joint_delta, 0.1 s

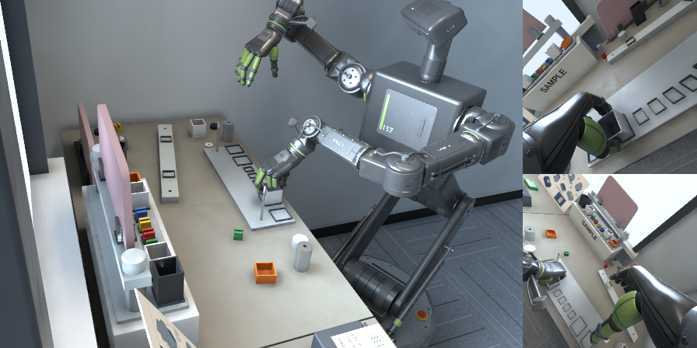R joints 27 105 14 123 -76 85 -145, 336 -360 331, 0 0 -100, 100 0 0, 96, tips 15 -12 123, 21 106 124, 4 106 125, -13 107 122, -28 104 102. L joints 81 -11 -93 88 45 -80 79, 408 -210 51, 0 0 -100, -91 40 0, 43, tips 16 -17 124, 24 -75 125, 6 -75 125, -10 -43 56, -22 -42 51. Torso joints 300. Base. Camera 1375 570 879, -64 -55 -53, -69 71 10

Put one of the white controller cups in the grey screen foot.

L500500500500501500500502t500502500i500498500m500498500r500501500l501501500
